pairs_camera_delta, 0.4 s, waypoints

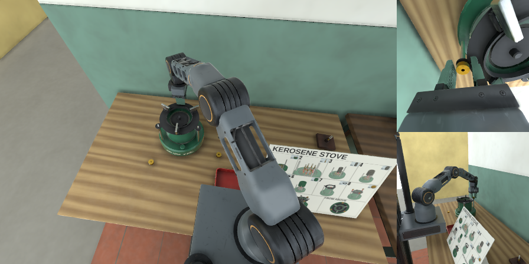R -78 -155 837, 1 53 85, -12 84 -52, 32. Base. Head 9 58. Camera 820, 0 -52 -85

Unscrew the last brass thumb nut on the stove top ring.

position x=+0 y=+0 z=+0 rotation rx=+0.3 ry=+18.1 rz=+29.4 grip=-32 | base forward=+0 left=+0 turn_left=+0.0
